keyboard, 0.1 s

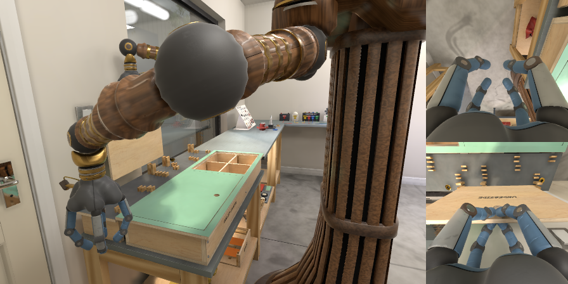R -393 74 1170, 0 100 0, -92 0 -39, 12, tips 0 -16 176, 12 -4 175, -3 15 176, -15 3 176. L -309 381 553, 0 100 0, -41 0 91, 47, tips 0 33 179, 34 0 179, 0 -33 179, -34 0 179. Base. Camera 452, -1 22 98, 100 3 0

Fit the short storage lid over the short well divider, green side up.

R> d3 r12 w2 x12 index -1 1 -1 ring 0 -1 0
